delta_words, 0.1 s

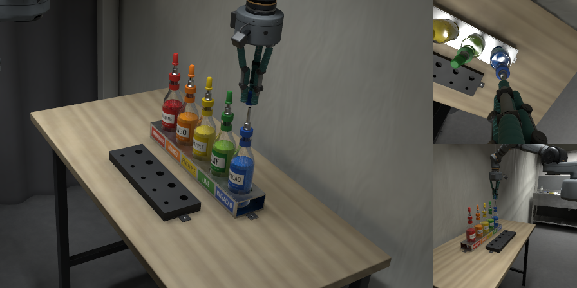R 128 589 1274, 1 100 0, 97 0 22, 12. Camera 883, 4 49 87, 100 -9 0

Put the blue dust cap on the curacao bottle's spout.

R down 9 tipaway 0 close 5
